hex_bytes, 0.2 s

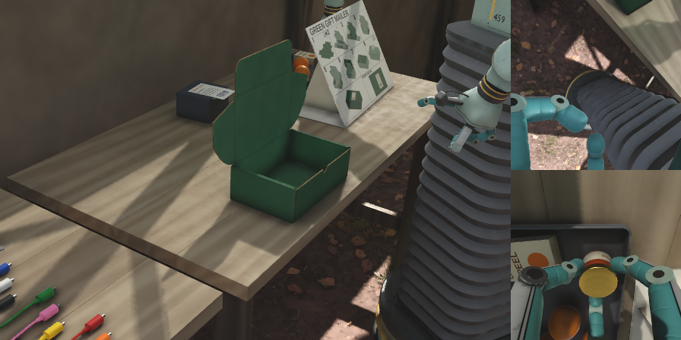R 289 716 2178, 0 100 1, 44 1 -90, 36, tips 0 -23 147, 24 14 146, -23 13 146. L 446 587 1234, -24 91 33, -54 -41 73, 84, tips 0 112 126, 16 -9 108, -16 -10 108. Base. Camera 1539, 2 48 88, 100 -5 0

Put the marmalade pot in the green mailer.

7D381C65D800800800DA3800800800800800800800800800801804803800800800688800800800800800800800800800800800800
